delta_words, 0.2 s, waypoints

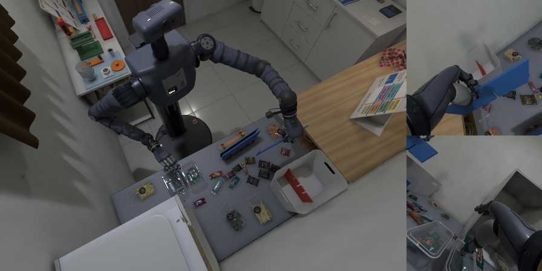R -193 1121 318, 51 62 -60, 48 -78 -40, 96, tips 15 -12 123, 21 106 124, 4 106 125, -13 107 122, -28 104 102. L 372 954 408, 0 100 -1, -47 1 88, 1, tips 15 -38 124, 23 -55 125, 6 -55 125, -10 -43 56, -22 -42 51. Base. Camera 1274, -3 91 41, 100 3 0

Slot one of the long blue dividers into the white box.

R near 1 tipaway 0t500500500i500500500r500500500 L left 1 down 1 near 1 tipaway 0 close 1t503485494i499506497m500506497r500500500l500500500 B665500499
